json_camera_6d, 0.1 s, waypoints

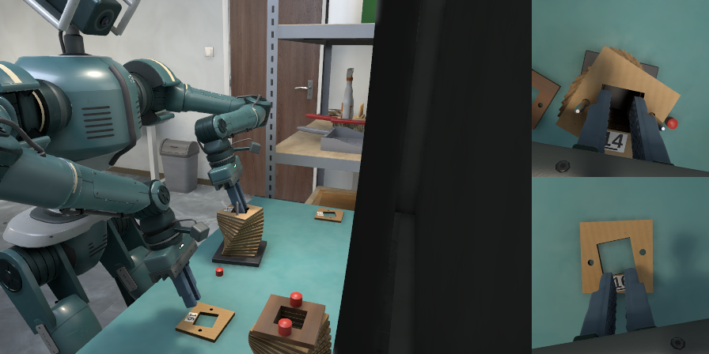R -141 231 718, 33 91 23, -19 30 -93, 10. L -62 76 946, 33 91 25, -17 32 -93, 20. Base. Camera 1281, 1 -95 -31
{"right": {"position": [-0.141, 0.231, 0.718], "rotation": [0.925, -0.265, -0.273, -0.189, 0.304, -0.934], "gripper": 0.010}, "left": {"position": [-0.062, 0.076, 0.946], "rotation": [0.930, -0.263, -0.256, -0.166, 0.319, -0.933], "gripper": 0.020}, "base": [0.000, 0.000, 0.000]}

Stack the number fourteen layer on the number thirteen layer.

{"right": {"position": [-0.142, 0.230, 0.719], "rotation": [0.924, -0.271, -0.272, -0.185, 0.305, -0.934], "gripper": 0.010}, "left": {"position": [-0.063, 0.076, 0.946], "rotation": [0.933, -0.257, -0.251, -0.167, 0.308, -0.937], "gripper": 0.010}, "base": [0.000, 0.000, 0.000]}
